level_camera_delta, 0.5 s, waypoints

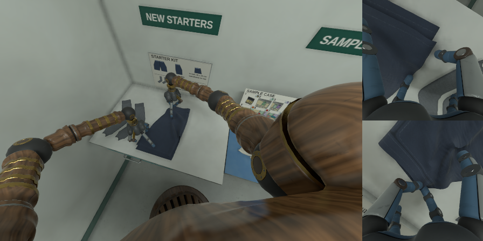R -67 884 749, 0 100 -1, -100 0 9, 0, tips 0 -13 177, 116 0 177, 0 5 180, -116 0 177. L -309 911 468, 1 100 0, -63 1 -77, 89, tips 0 54 179, 146 0 157, 0 -55 179, -146 0 157. Base. Head -22 56. Camera 1738, 0 83 55, 100 0 0

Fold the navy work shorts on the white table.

R505496506501503500500t500525482i500500500m500457463r499500500 L500500500500500501501t500499500i500500500m500500500r500500500 B500500500
